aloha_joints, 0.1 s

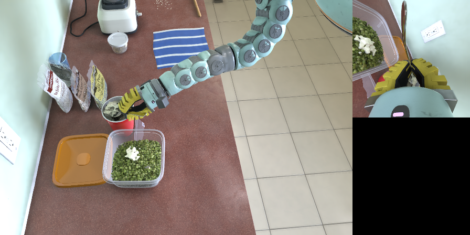R joints -55 1 -15 21 -3 -6 -97, 393 461 151, 37 88 -30, 46 10 88, 0. Torso joints 824. Camera -25 715 802, 37 -42 -83, -76 -65 -2
[-0.966, 0.017, -0.269, 0.364, -0.046, -0.098, -1.699, 0.00, 0.824]

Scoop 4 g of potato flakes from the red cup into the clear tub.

[-0.979, 0.014, -0.273, 0.343, -0.130, -0.040, -1.743, 0.00, 0.824]
